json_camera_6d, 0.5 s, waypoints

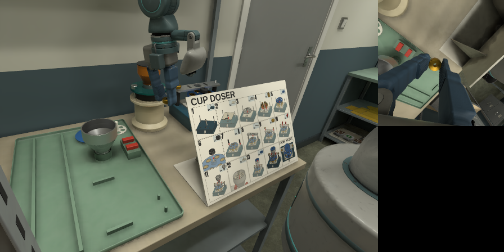R -52 -75 614, 6 86 50, 82 24 -51, 26. Base. Camera 483, 8 -86 -50
{"arm": {"position": [-0.052, -0.075, 0.614], "rotation": [0.562, -0.447, 0.696, 0.825, 0.238, -0.513], "gripper": 0.026}, "base": [0.000, 0.000, 0.000]}

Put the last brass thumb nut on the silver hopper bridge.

{"arm": {"position": [0.012, -0.159, 0.791], "rotation": [0.556, -0.450, 0.699, 0.829, 0.240, -0.505], "gripper": 0.000}, "base": [0.000, 0.000, 0.000]}
